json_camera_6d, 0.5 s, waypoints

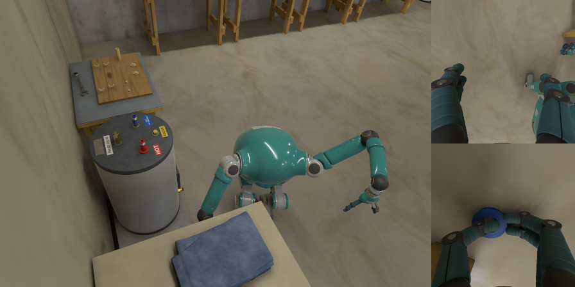R 106 787 2014, -3 69 72, 40 -65 64, 7, tips 0 -14 129, 12 9 131, -12 11 131. L 749 342 1539, -3 68 73, -100 -1 -3, 126, tips 0 75 145, 12 -74 147, -12 -74 147. Base. Camera 2001, 3 -69 -73
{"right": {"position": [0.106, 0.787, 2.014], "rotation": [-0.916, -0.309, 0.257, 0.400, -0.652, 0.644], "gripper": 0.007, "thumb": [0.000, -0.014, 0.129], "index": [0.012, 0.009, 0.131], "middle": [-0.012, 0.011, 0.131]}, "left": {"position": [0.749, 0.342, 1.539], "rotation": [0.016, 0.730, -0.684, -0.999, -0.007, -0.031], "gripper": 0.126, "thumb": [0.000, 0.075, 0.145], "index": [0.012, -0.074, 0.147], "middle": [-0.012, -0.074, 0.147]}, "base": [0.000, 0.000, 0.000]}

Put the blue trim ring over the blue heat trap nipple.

{"right": {"position": [0.106, 0.783, 2.010], "rotation": [-0.916, -0.309, 0.257, 0.401, -0.653, 0.642], "gripper": 0.000, "thumb": [0.000, -0.008, 0.126], "index": [0.012, 0.005, 0.129], "middle": [-0.012, 0.006, 0.129]}, "left": {"position": [0.749, 0.342, 1.539], "rotation": [0.016, 0.730, -0.684, -0.999, -0.007, -0.031], "gripper": 0.126, "thumb": [0.000, 0.075, 0.145], "index": [0.012, -0.074, 0.147], "middle": [-0.012, -0.074, 0.147]}, "base": [0.000, 0.000, 0.000]}
